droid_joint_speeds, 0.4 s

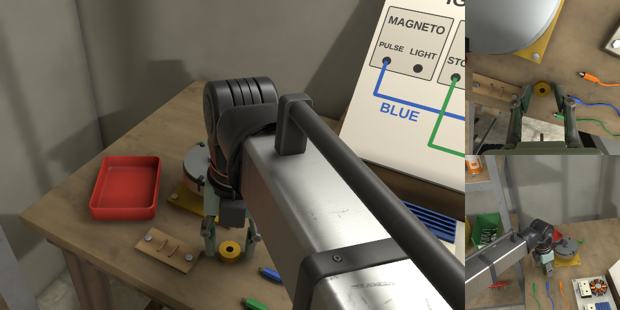R joints 50 84 120 117 0 -84 -161, 494 -534 25, 0 0 -100, -94 -35 0, 44. Torso joints 589. Base. Camera 363 -194 481, 29 -72 -62, -91 -41 5

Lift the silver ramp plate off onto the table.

[0.01, 0.22, 0.030, 0.030, 0.00, -0.22, 0.66, 0.51, 0.000, 0.000, 0.000, 0.000]
